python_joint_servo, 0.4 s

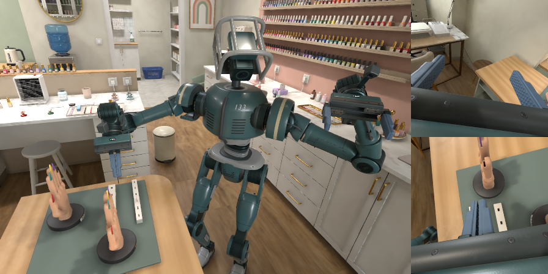R joints 62 45 -38 101 -102 84 -5, 549 -185 203, 43 47 -77, 74 -67 0, 1. L joints 18 75 46 131 -110 88 30, 378 423 444, 97 11 -23, 10 -99 -2, 110. Torso joints 383. Base. Camera 957 333 652, -79 -40 -46, -47 88 3
right.servo_j([1.081, 0.786, -0.663, 1.763, -1.787, 1.458, -0.081])
right.gripper.move(0.001)
left.servo_j([0.308, 1.303, 0.806, 2.292, -1.926, 1.537, 0.525])
left.gripper.move(0.110)
torso.move(0.383)
base.move(0.000, 0.000, 0.000)

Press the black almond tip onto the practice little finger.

right.servo_j([1.243, 0.641, -0.706, 1.534, -1.813, 1.501, -0.129])
right.gripper.move(0.000)
